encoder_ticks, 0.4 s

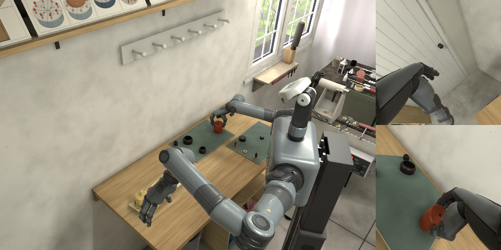R joints -23 51 21 101 54 -55 1, 417 -606 947, -2 0 -100, 98 -20 -1, 51, tips 16 13 123, 27 81 125, 6 81 125, -14 43 56. L joints 76 96 -59 112 -108 97 -92, 507 339 1230, 0 -1 -100, -56 -83 1, 96, tips 17 13 122, 29 -106 123, 6 -107 125, -18 -107 121. Torso joints 773. Camera 236 1042 2169, 18 -78 -60, -97 -24 2
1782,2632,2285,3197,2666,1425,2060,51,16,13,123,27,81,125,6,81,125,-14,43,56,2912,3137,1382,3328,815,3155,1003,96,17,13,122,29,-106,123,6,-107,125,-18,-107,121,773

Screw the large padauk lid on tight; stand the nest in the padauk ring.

1891,2726,2285,2988,3074,1267,1414,36,20,51,113,25,61,121,6,61,120,-13,43,56,2912,3138,1382,3328,815,3155,1003,96,17,13,122,29,-106,123,6,-107,125,-18,-107,121,773
